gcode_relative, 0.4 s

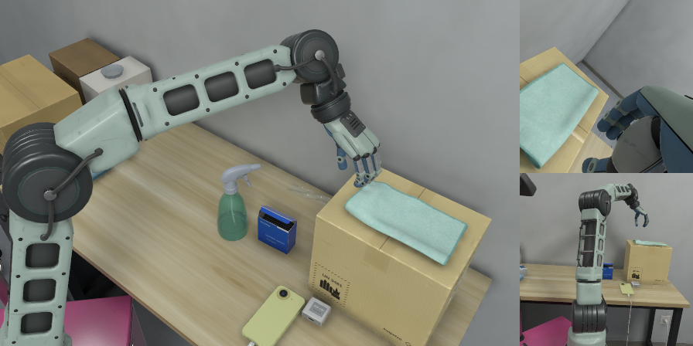R 855 117 392, 0 0 -100, 72 -70 0, 30, tips 13 18 105, 18 61 105, 3 61 105, -11 61 102, -23 63 92. Camera 618 -476 976, 9 72 -69, 99 -12 0

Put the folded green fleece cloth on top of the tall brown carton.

M2
